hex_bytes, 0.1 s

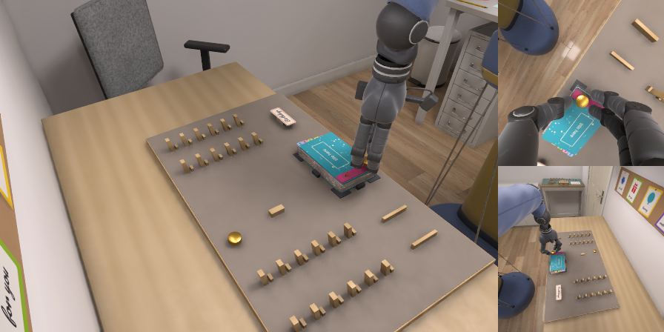R 228 493 575, -1 100 -1, -47 -1 -88, 29, tips 0 -26 176, 15 25 178, -15 25 178. Base. Camera 571, -2 67 75, 100 3 0

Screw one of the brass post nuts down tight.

8028067E88028045A4CF5800800800800800800800800800800800800
